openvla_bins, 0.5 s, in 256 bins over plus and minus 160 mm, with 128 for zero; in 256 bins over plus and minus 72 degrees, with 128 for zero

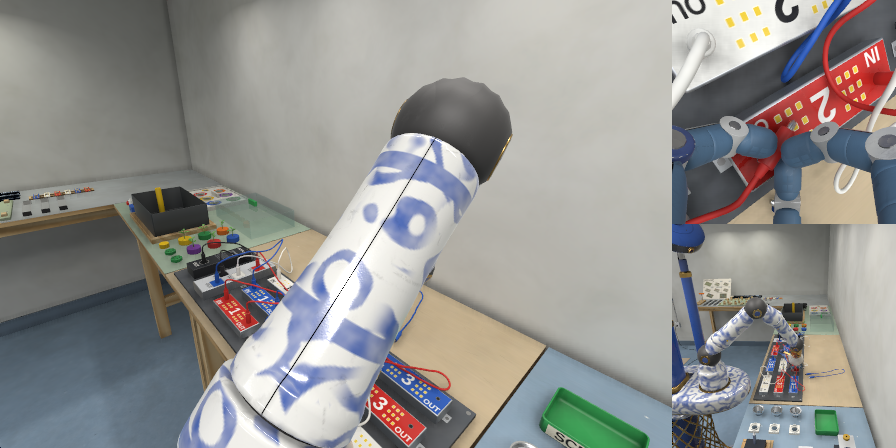R 35 239 726, -40 67 62, 25 -57 78, 7, tips 0 -14 134, 6 4 129, -11 9 135. Base. Camera 538, 1 -93 -37

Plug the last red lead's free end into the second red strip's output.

130 122 123 127 128 126 38 128 123 127 135 132 130 123 129 127 128 128 128
